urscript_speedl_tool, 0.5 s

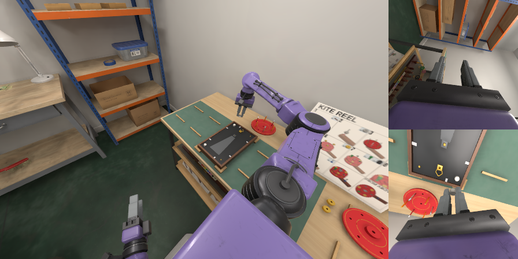R 283 497 631, -1 100 0, -92 -1 39, 15. L -218 535 152, -31 8 95, -3 -100 8, 40. Base. Head -43 45. Camera 625, 0 71 71, 100 0 0

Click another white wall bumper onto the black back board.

speedl(in_tool([0.000, -0.003, 0.000, 0.00, 0.00, 0.00]), a=5) # right
rq_move(254) # right
speedl(in_tool([0.000, 0.000, 0.000, 0.00, 0.00, 0.00]), a=5) # left
rq_move(146) # left
set_base([-0.220, -0.006, 0.117])
set_head([0.00, 0.00])
